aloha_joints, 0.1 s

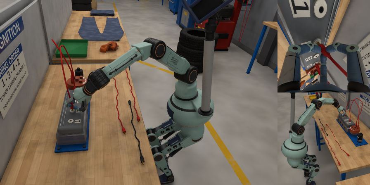R joints -31 38 62 -49 54 78, 672 243 158, 60 -27 -76, 68 -33 65, 16, tips 0 -16 132, 15 7 131, -14 7 132. Torso joints 158. Base. Camera 514 1176 834, -17 -82 -54, -98 16 6
[-0.538, 0.660, 1.081, -0.848, 0.939, 1.370, 0.12, 0.000, -0.016, 0.132, 0.015, 0.007, 0.131, -0.014, 0.007, 0.132, 0.158, 0.000, 0.000, 0.000]

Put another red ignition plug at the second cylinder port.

[-0.538, 0.660, 1.081, -0.848, 0.939, 1.369, 0.01, 0.000, -0.016, 0.131, 0.002, 0.006, 0.123, -0.001, 0.006, 0.124, 0.158, 0.000, 0.000, 0.000]
